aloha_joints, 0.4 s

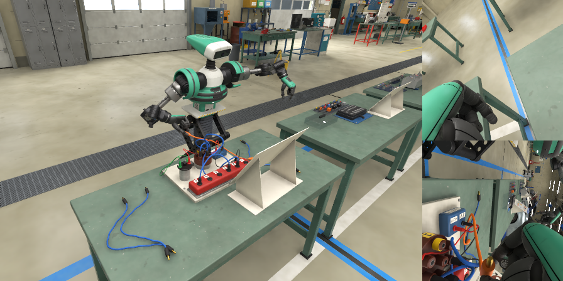R joints -20 43 54 113 116 -101 -127, 326 -400 230, 71 32 -63, -41 91 0, 1, tips 16 37 123, 16 62 125, 7 45 65, -10 42 58, -22 41 52. L joints 82 85 -56 125 74 -83 47, 445 326 325, 0 -1 -100, -99 -15 0, 16, tips 15 -25 124, 15 -68 125, 7 -44 74, -10 -40 66, -21 -39 59. Torso joints 285. Base. Camera 1407 -1172 917, -66 58 -48, 64 77 4
[1.429, 1.482, -0.969, 2.175, 1.298, -1.444, 0.821, 0.16, 0.015, -0.025, 0.124, 0.015, -0.068, 0.125, 0.007, -0.044, 0.074, -0.010, -0.040, 0.066, -0.021, -0.039, 0.059, -0.354, 0.755, 0.935, 1.971, 2.023, -1.771, -2.211, 0.01, 0.016, 0.037, 0.123, 0.016, 0.062, 0.125, 0.007, 0.045, 0.065, -0.010, 0.042, 0.058, -0.022, 0.041, 0.052, 0.285, 0.000, 0.000, 0.000]

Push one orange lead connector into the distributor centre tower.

[1.429, 1.483, -0.969, 2.175, 1.298, -1.444, 0.821, 0.17, 0.015, -0.025, 0.124, 0.015, -0.069, 0.125, 0.007, -0.044, 0.073, -0.010, -0.040, 0.066, -0.021, -0.039, 0.059, -0.329, 0.795, 0.955, 2.072, 2.111, -1.732, -1.960, 0.00, 0.017, 0.042, 0.122, 0.016, 0.057, 0.123, 0.007, 0.045, 0.065, -0.010, 0.042, 0.058, -0.022, 0.041, 0.052, 0.285, 0.000, 0.000, 0.001]
